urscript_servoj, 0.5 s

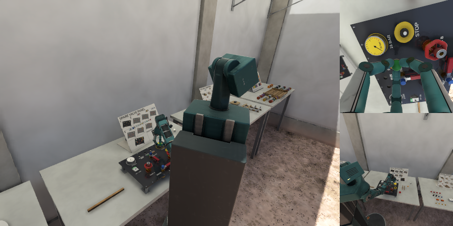R joints -50 41 82 -16 -86 -159, 458 402 135, 0 -1 -100, -91 -42 0, 16, tips 0 -15 152, 14 8 152, -16 9 152. Torso joints 677. Base. Camera -569 -42 899, 85 32 -42, 36 -93 4
servoj([-0.8744, 0.7094, 1.4307, -0.2857, -1.4989, -2.7780])
rq_move(227)
set_thumb([0.000, -0.015, 0.152])
set_index([0.014, 0.008, 0.152])
set_middle([-0.016, 0.009, 0.152])
set_torso([0.677])
set_base([0.000, 0.000, 0.0000])

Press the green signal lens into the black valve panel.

servoj([-1.0391, 0.7919, 1.1774, -0.2898, -1.3280, -2.7219])
rq_move(230)
set_thumb([0.000, 0.010, 0.136])
set_index([-0.017, -0.010, 0.128])
set_middle([0.015, -0.009, 0.129])
set_base([0.000, 0.000, 0.0004])
